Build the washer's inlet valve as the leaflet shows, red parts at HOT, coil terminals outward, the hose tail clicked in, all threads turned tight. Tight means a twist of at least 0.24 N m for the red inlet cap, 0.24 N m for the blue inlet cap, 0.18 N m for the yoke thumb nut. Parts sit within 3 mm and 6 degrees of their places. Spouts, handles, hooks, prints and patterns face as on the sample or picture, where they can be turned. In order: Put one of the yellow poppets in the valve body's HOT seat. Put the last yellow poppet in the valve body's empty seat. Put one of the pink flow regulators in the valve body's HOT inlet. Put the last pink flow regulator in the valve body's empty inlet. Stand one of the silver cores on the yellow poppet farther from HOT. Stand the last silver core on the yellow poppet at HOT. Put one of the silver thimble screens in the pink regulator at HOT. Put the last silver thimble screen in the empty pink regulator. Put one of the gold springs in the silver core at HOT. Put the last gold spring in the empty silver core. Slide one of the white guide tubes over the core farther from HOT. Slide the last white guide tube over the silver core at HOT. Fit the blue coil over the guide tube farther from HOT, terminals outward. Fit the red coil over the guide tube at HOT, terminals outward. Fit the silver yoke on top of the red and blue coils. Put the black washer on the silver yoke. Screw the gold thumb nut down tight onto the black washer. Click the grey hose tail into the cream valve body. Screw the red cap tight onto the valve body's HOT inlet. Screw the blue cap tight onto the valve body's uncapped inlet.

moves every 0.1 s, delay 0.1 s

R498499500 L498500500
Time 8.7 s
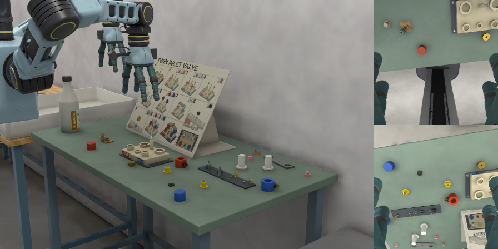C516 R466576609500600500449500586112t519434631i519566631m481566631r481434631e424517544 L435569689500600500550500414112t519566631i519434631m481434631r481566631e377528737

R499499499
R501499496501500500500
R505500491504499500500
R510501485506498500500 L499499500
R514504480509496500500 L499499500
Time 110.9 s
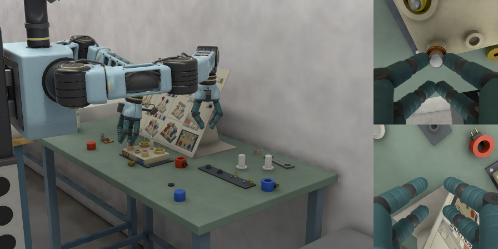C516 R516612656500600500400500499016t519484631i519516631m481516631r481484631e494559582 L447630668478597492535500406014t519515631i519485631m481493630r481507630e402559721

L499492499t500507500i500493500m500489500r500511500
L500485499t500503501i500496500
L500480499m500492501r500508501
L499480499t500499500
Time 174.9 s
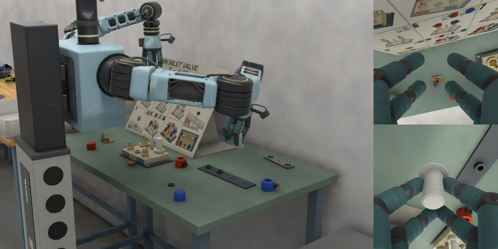C516 R535619642479597512451500413015t519482631i519514631m481507630r481496630e527568561 L467580732500600500535500406024t519520631i519480631m481481631r481519631e395548747

R444484538
R440492539
R438497538
R437498536500500500500e501499542
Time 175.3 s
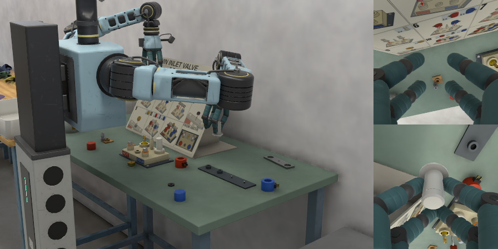C516 R520614653480597512451500413015t519482631i519514631m481507630r481496630e529566571 L467581732500600500535500406024t519520631i519480631m481481631r481519631e395548747

R435499534e499496544
R434499532e496496547
R432500529e493499548
R431500526
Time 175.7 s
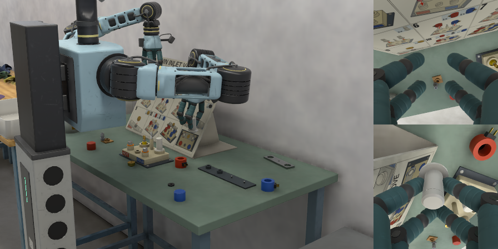C516 R498614666480597511451500413015t519482631i519514631m481507630r481496630e529566585 L467581732500600500535500406024t519520631i519480631m481481631r481519631e395548747

R430500523501500500500
R430501521
R432502520
R438506517
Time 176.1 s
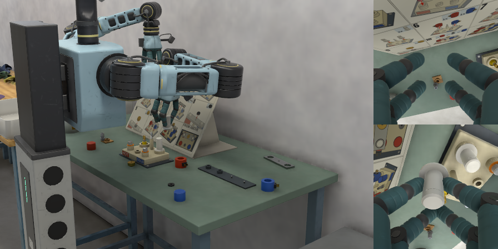C516 R476614675480597511451500413015t519482631i519514631m481507630r481496630e526565600 L467581732500600500535500406024t519520631i519480631m481481631r481519631e395548747

R447510514
R462513509
R477513505
R489509502
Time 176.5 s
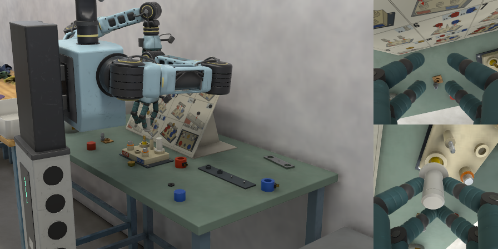C516 R461617679480597511451500413015t519482631i519514631m481507630r481496630e520566613 L466581732500600500535500406024t519520631i519480631m481481631r481519631e395548747

R496505500
hold
hold
hold
R500501499t500509497i500488496
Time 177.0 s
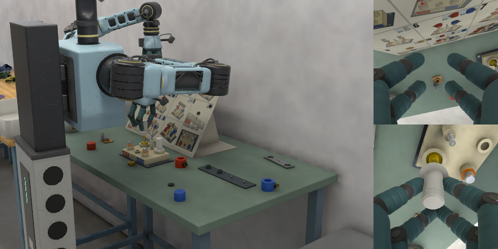C516 R458619680480597512451500413015t519482631i519514631m481507630r481496630e518567615 L467581732500600500535500406024t519520631i519480631m481481631r481519631e395548747

R499503499500500499500
R499505499
R499506498
R500510498
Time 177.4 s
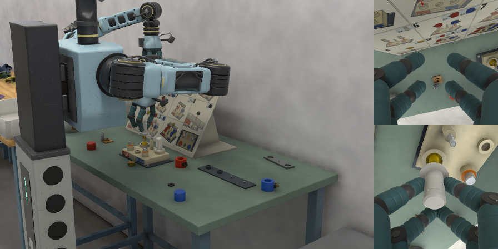C516 R458620680480597512451500413015t519483630i519514631m481507630r481496630e518568615 L467581732500600500535500406024t519520631i519480631m481481631r481519631e395548747

R500513498
R500513499
R500511499
hold
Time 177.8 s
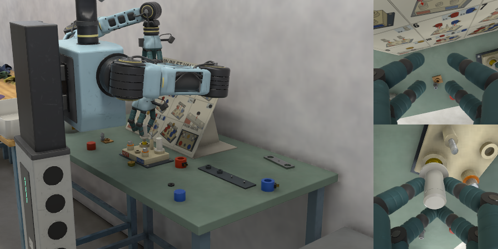C516 R458624680481597511451501413015t519483630i519514631m481507630r481496630e518569615 L467581732500600500535500406024t519520631i519480631m481481631r481519631e395548747

hold
hold
Rt500507498i500486495
hold
hold
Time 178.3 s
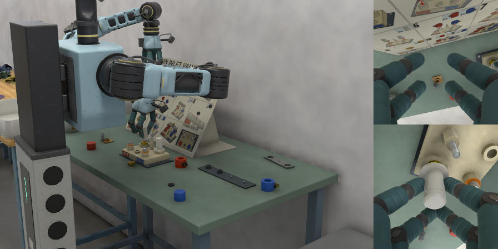C516 R458625680481597512451501413015t519483630i519514631m481507630r481496630e518570615 L467581732500600500535500406024t519520631i519480631m481481631r481519631e395548747

R499502499
R499503499499500500500
R499505499
R500505499
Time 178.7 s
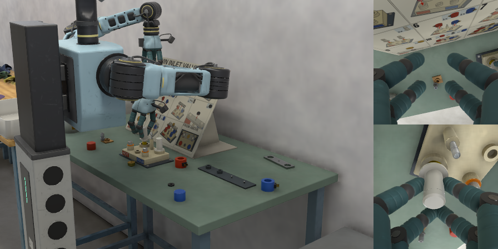C516 R458626680481597511451500413015t519482631i519514631m481507630r481496630e518570615 L467581732500600500535500406024t519520631i519480631m481481631r481519631e395548747

R500504499
R500503499
R500503499
R500503499
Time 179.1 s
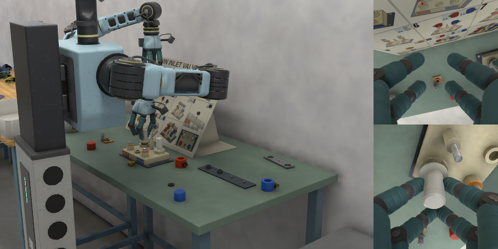C516 R458627680481598511451500413015t519482631i519514631m481507630r481496630e518571615 L467581732500600500535500406024t519520631i519480631m481481631r481519631e395548747

R500504499
R500505499
hold
hold
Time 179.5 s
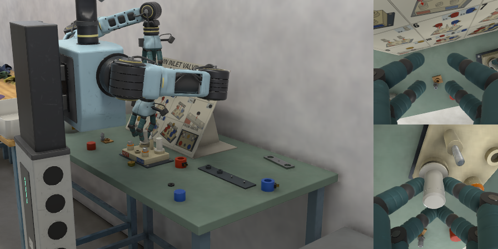C516 R458629680481598511451500413015t519482631i519514631m481507630r481496630e517572615 L467581732500600500535500406024t519520631i519480631m481481631r481519631e395548747

hold
hold
R500500498
R500498498500500501500
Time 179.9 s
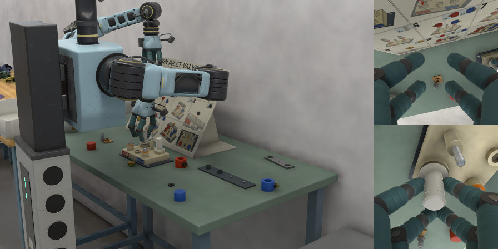C516 R458629680481598511451500413015t519482631i519514631m481507630r481496630e517572616 L466581732500600500535500406024t519520631i519480631m481481631r481519631e395548747

R500496498
R500495498
hold
R499497499
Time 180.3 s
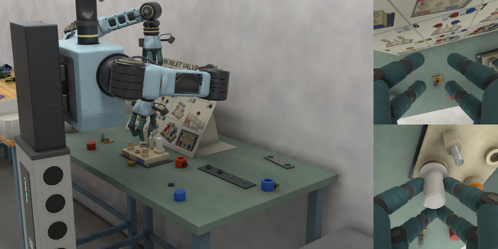C516 R458628680480597511451499413015t519482631i519514631m481507630r481496630e518572615 L467581732500600500535500406024t519520631i519480631m481481631r481519631e395548747

hold
hold
R500499499
hold
hold
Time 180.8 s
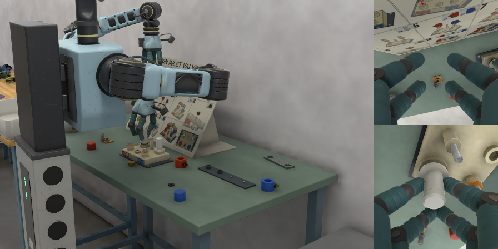C516 R458628680480597510451499413015t519482631i519514631m481507630r481496630e518571615 L467581732500600500535500406024t519520631i519480631m481481631r481519631e395548747

hold
R500500499
R500501499
R500502499
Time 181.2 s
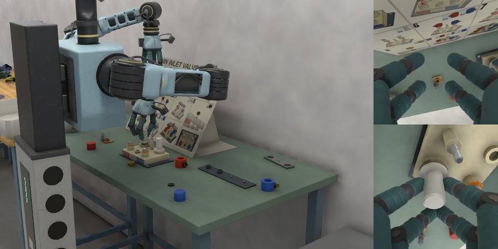C516 R458628680480597510451499413015t519482631i519514631m481507630r481496630e518571615 L467581732500600500535500406024t519520631i519480631m481481631r481519631e395548747

R500504499
R500505499
hold
hold
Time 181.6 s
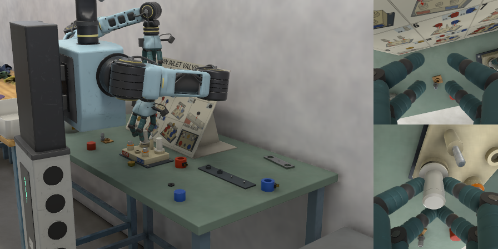C516 R458629680480597511451499413015t519482631i519514631m481507630r481496630e518572615 L467581732500600500535500406024t519520631i519480631m481481631r481519631e395548747

R500502498
hold
hold
R500501499
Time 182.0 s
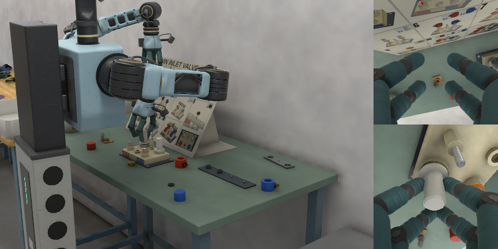C516 R458629680480597511451499413015t519482631i519514631m481507630r481496630e518572615 L466581732500600500535500406024t519520631i519480631m481481631r481519631e395548747

R500500499
R500498499499500501500
R500496498
R500495498
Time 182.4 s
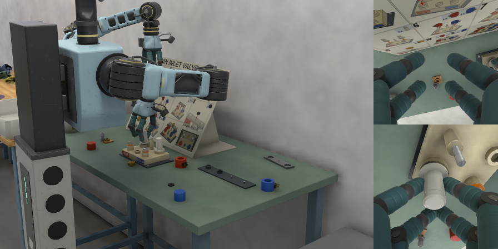C516 R458629680480597510451499413015t519482631i519514631m481507630r481496630e518572615 L467581732500600500535500406024t519520631i519480631m481481631r481519631e395548747

hold
R500497499
R500498499
hold
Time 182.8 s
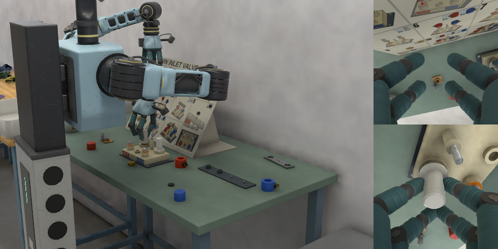C516 R458628680479597510451498413015t519482631i519514632m481507630r481496630e518572615 L467581732500600500535500406024t519520631i519480631m481481631r481519631e395548747

hold
hold
R499500499499500499500
R499501499498500497500
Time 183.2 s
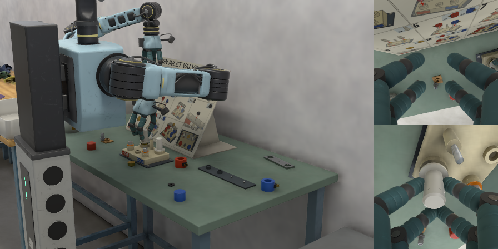C516 R458627680479597510451498413015t519482631i519514632m481507630r481496630e518571615 L467581732500600500535500406024t519520631i519480631m481481631r481519631e395548747

R499502499
R499503499
R499504499
R499505499
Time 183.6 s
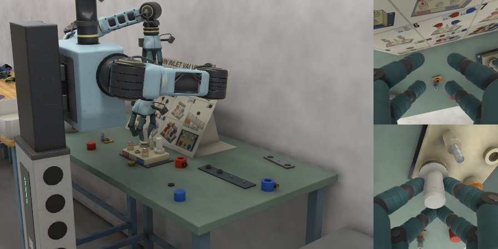C516 R458628680481598508451498413015t519482631i519514632m481507630r481496630e517571617 L466581732500600500535500406024t519520631i519480631m481481631r481519631e395548747

R500504499
hold
hold
hold
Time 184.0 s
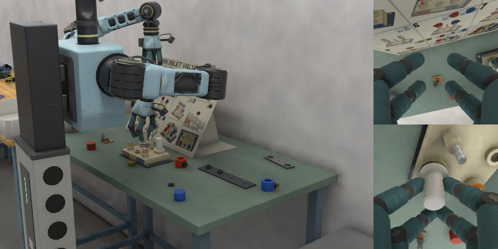C516 R458629680482598508451498413015t519482631i519514631m481507630r481496630e517571617 L466581732500600500535500406024t519520631i519480631m481481631r481519631e395548747

R500500498
R500499498501500501500
R500497498
R501496498502500501500
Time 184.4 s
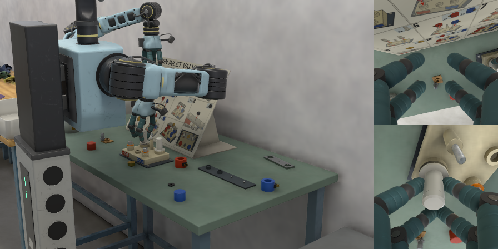C516 R458629680481598508451498413015t519482631i519514631m481507630r481496630e517571617 L467581732500600500535500406024t519520631i519480631m481481631r481519631e395548747

R500496498502500501500
R500496498502500501500
hold
R500498499
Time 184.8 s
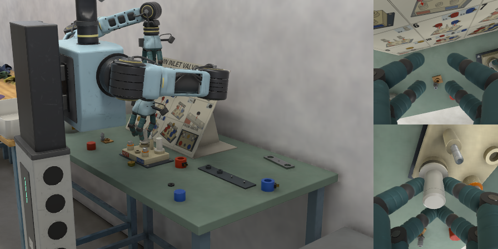C516 R458628680480598510451499413015t519482631i519514632m481507630r481496630e517571616 L467581732500600500535500406024t519520631i519480631m481481631r481519631e395548747

hold
hold
hold
R499501499499500499500
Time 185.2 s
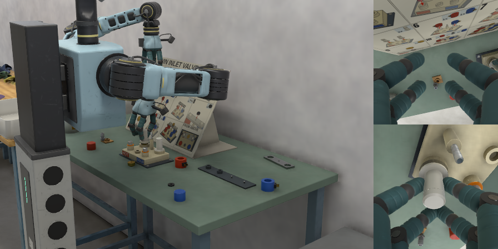C516 R458628680480597510451499413015t519482631i519514632m481507630r481496630e518571615 L467581732500600500535500406024t519520631i519480631m481481631r481519631e395548747

hold
R499502499499500499500
R500504499i500486494
R500505499
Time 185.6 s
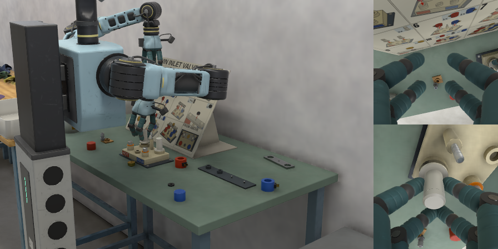C516 R458628680481598509451498413015t519482631i519514632m481507630r481496630e517571616 L467581732500600500535500406024t519520631i519480631m481481631r481519631e395548747

hold
hold
R500502499
hold
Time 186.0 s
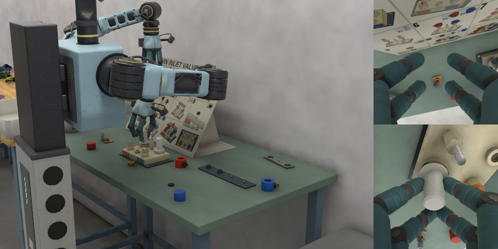C516 R458629680481598509451499413015t519482631i519513631m481507630r481496630e517572616 L466580732500600500535500406024t519520631i519480631m481481631r481519631e395548747

hold
hold
R500500498
R500499498500500501500
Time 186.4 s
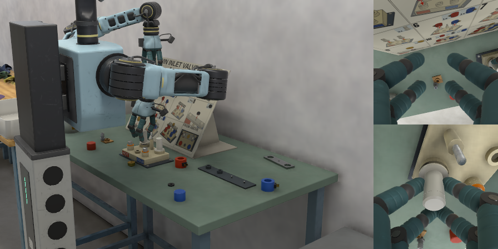C516 R458629680481598509451499413015t519482631i519514631m481507630r481496630e517572616 L466581732500600500535500406024t519520631i519480631m481481631r481519631e395548747

R501498498
R500497498501500502500
R500496498
R500496499501500502500
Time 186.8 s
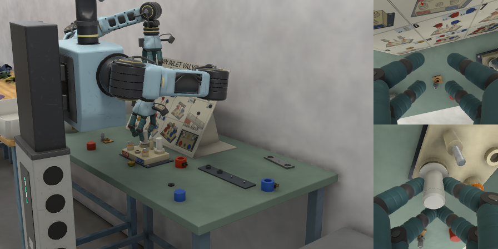C516 R458629680480597509451498413015t519482631i519514631m481507630r481496630e517572616 L467581732500600500535500406024t519520631i519480631m481481631r481519631e395548747

R500496499
hold
hold
hold
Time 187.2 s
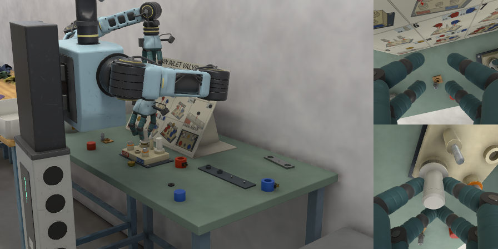C516 R458628680478597510451498413015t519482631i519514631m481507630r481496630e518572615 L467581732500600500535500406024t519520631i519480631m481481631r481519631e395548747

hold
R499500499500500499500
R499501499500500498500
R499502499
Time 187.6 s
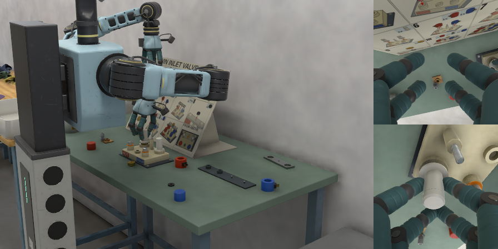C516 R458628680479597510451498413015t519482631i519514631m481507630r481496630e518572615 L467581732500600500535500406024t519520631i519480631m481481631r481519631e395548747

R500502498
R500504498
R500505498
hold
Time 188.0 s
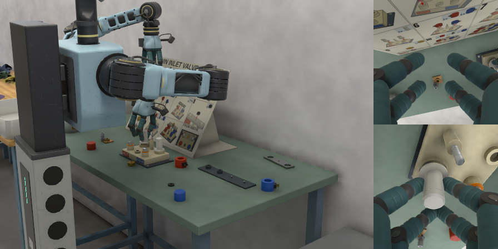C516 R458629680480598510451499413015t519482631i519514631m481507630r481496630e517571616 L467581732500600500535500406024t519520631i519480631m481481631r481519631e395548747

hold
R500502499
hold
hold
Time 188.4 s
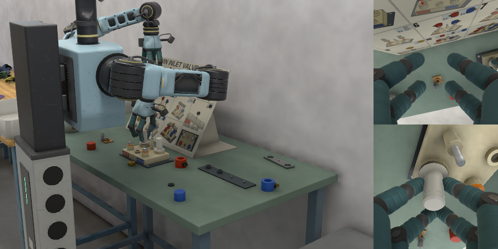C516 R458629680480598510451499413015t519482631i519513631m481507630r481496630e517572616 L466581732500600500535500406024t519520631i519480631m481481631r481519631e395548747

R500501499
R500500498
R500498498501500501500
R500496498
R500495498
R500495499
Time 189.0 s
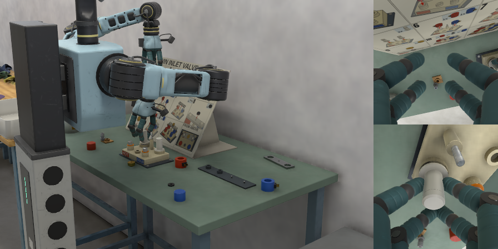C516 R458629680480597510451499413015t519482631i519513631m481507630r481496630e518572615 L467581732500600500535500406024t519520631i519480631m481481631r481519631e395548747

R500497499500500501500
R500498499
hold
hold
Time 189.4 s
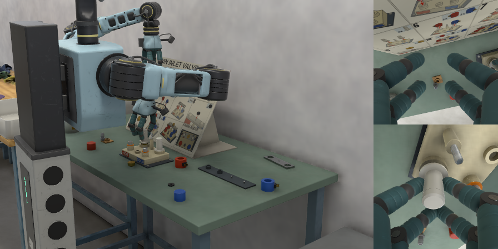C516 R458628680479597510451499413015t519482631i519513631m481507630r481496630e518572615 L467581732500600500535500406024t519520631i519480631m481481631r481519631e395548747

R499500499500500498500
R499501499500500497500
R499502499
R499503499
